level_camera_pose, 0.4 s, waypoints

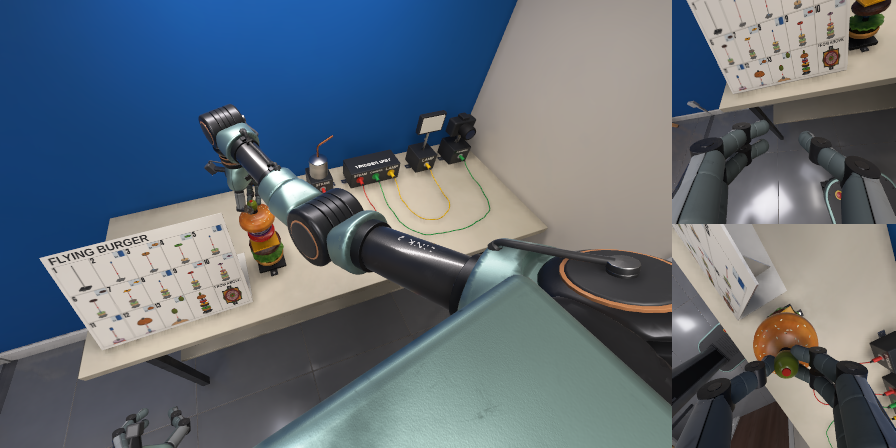R -223 557 498, 0 100 0, 13 0 99, 14, tips 0 -16 145, 12 15 146, -12 16 146. L -341 653 37, -36 69 63, 93 27 24, 32, tips 0 25 146, 12 -24 147, -12 -24 147. Base. Head -30 52. Camera 1700, 0 79 61, 100 0 0
R444639374500600500513500599014t500500500i500500500m500500500 L415663259464569563593527524032t500500500i500500500m500500500 B500500500 E500500

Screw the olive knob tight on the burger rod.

R444639375500600500585500552000t500521490i500486494m500484493
